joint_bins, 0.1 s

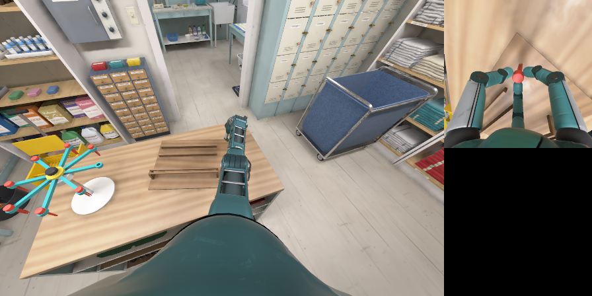R joints 4 51 39 19 -44 155, 731 -19 871, 15 3 -99, -96 -22 -15, 22, tips 0 -19 152, 17 10 152, -17 10 153. Torso joints 673. Base. Head 3 52. Camera 105 4 1561, 62 4 -79, 6 -100 0

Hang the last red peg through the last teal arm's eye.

128 128 128 128 128 128 7 128 129 128 128 128 128 129 128 128 128 128 128 128 128 128
